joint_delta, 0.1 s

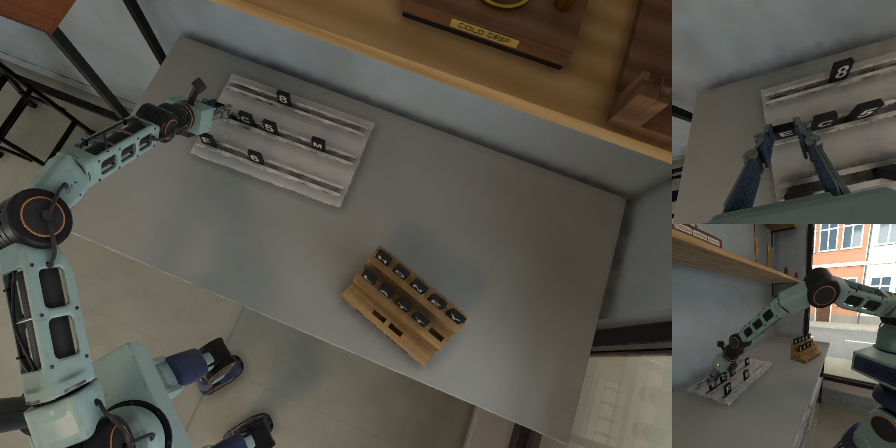R joints -79 73 -35 68 47 12 -4, 482 646 81, 51 40 -76, 61 -79 0, 35. Torso joints 412. Base. Camera 408 -64 1147, 16 24 -96, 86 -51 1

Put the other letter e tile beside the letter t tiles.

R494477493513494512501491
